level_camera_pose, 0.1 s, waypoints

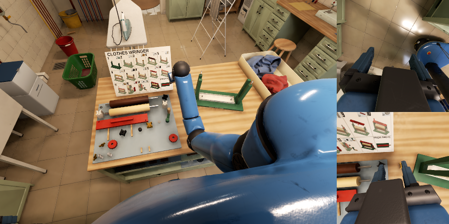R 42 597 619, -7 82 57, 96 -11 26, 44. L -730 777 -84, 0 100 0, 91 0 42, 94. Base. Head -25 57. Camera 1619, 0 84 55, 100 0 0
R510649405493582557596489526044 L318694229500600500591500542094 B500500500 E500500

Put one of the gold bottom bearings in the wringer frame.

R512655406508583555600493497044 E501500
